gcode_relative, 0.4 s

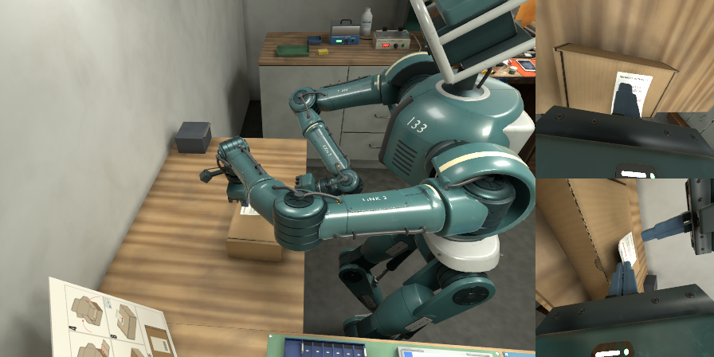R 412 -29 97, 91 -5 -41, 41 -1 91, 0. L 507 -5 117, -2 -20 -98, -5 -98 20, 0. Base. Camera 357 690 798, 9 -76 -65, -100 -9 -4

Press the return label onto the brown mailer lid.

T1 G91 G1 X0.0 Y0.0 Z0.0 A0.0 B0.0 C0.0 S0.0
T2 G91 G1 X-2.1 Y-19.8 Z-28.2
